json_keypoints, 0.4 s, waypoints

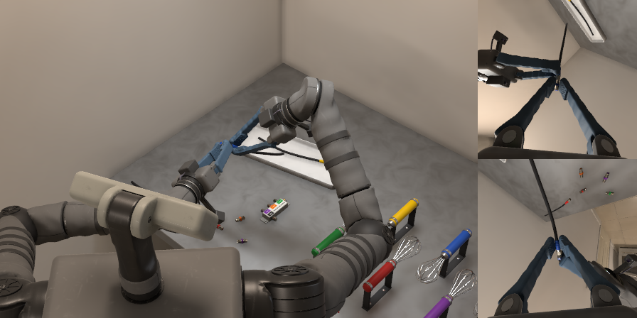R 624 -161 253, 18 71 -69, -91 -15 -39, 9. L 598 -126 270, 89 -45 -11, 32 77 -56, 8. Camera -781 -170 1515, 73 0 -68, -3 -100 -4
{"right": {"points": [602.8, -245.3, 335.2, 637.4, -158.5, 258.5, 611.3, -162.7, 247.4]}, "left": {"points": [491.7, -72.5, 283.4, 602.5, -115.5, 262.1, 593.8, -136.7, 277.5]}}

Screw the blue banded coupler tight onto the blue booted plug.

{"right": {"points": [603.3, -244.5, 336.1, 633.8, -158.1, 258.0, 615.6, -161.0, 250.2]}, "left": {"points": [491.1, -73.2, 282.6, 604.1, -110.9, 257.1, 590.9, -143.0, 280.5]}}
